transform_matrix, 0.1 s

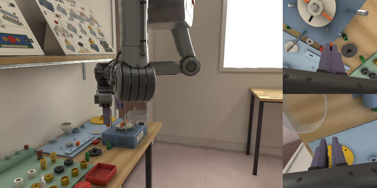R 283 -187 104, 0 0 -100, 18 98 0, 13. L 234 62 107, 1 1 -100, -40 92 0, 3. Base. Camera -174 819 383, 31 -93 -19, -95 -31 -1
right matrix: -0.984 0.176 0.003 0.283 0.176 0.984 0.001 -0.187 -0.003 0.002 -1.000 0.104; gripper: 0.013
left matrix: -0.915 -0.402 0.006 0.234 -0.402 0.915 0.005 0.062 -0.008 0.002 -1.000 0.107; gripper: 0.003
base: 0.000 0.000 0.000

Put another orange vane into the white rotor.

left matrix: -0.990 -0.143 0.000 0.220 -0.143 0.990 -0.003 0.022 0.000 -0.003 -1.000 0.109; gripper: 0.000
